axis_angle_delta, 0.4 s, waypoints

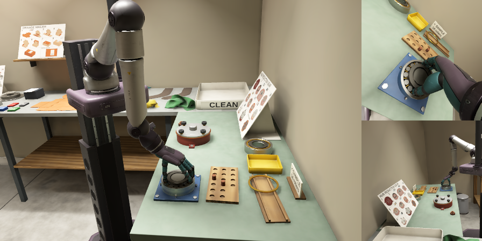R 414 84 905, 0 0 -100, 65 76 0, 82, tips 16 8 127, 21 105 124, 4 104 125, -12 102 121, -28 102 104. Base. Camera 1113 -409 1461, -74 56 -37, 62 78 -6

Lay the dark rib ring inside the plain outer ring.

position: 0.1 0.0 0.0; rotation: 0.59 -0.76 -0.26 0.1; gripper: 9.6; thumb: -0.2 -3.8 -1.5; index: 0.0 1.3 -0.7; middle: 0.0 1.9 -1.0; ring: 0.0 1.5 -0.6; little: -0.1 1.3 -0.9
base: 0.0 0.0 0.0
